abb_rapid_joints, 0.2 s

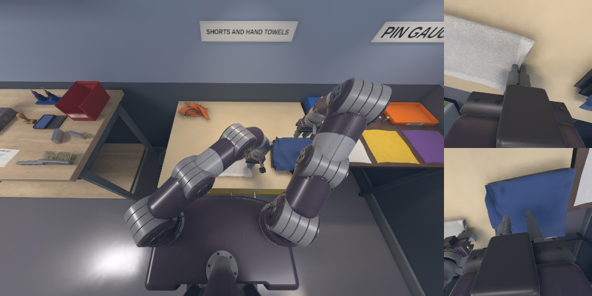R joints 28 52 -17 103 0 35 -29, 481 -416 974, 10 -5 -99, 1 -100 5, 34. L joints -50 69 3 72 -8 42 56, 384 -163 820, 1 13 -99, 0 -99 -13, 5. Torso joints 745. Base. Head 0 58. Camera 11 -3 1606, 53 0 -85, 0 -100 0
T_ROB_R: MoveAbsJ [28.4,51.9,-16.8,103.0,0.4,35.3,-29.2], vmax, fine, tool0;
T_ROB_R: g_MoveTo 34.0;
T_ROB_L: MoveAbsJ [-49.9,69.0,3.1,71.8,-7.9,41.9,56.2], vmax, fine, tool0;
T_ROB_L: g_MoveTo 5.2;
Set_torso [744.5];
Set_base [0.0,0.0,0.0];
Set_head [-0.1,57.9];

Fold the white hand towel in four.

T_ROB_R: MoveAbsJ [28.3,51.8,-16.8,103.1,0.4,35.2,-29.2], vmax, fine, tool0;
T_ROB_L: MoveAbsJ [-48.4,62.9,4.6,78.2,-8.0,39.6,54.9], vmax, fine, tool0;
T_ROB_L: g_MoveTo 6.3;
Set_base [-0.2,0.0,0.0];
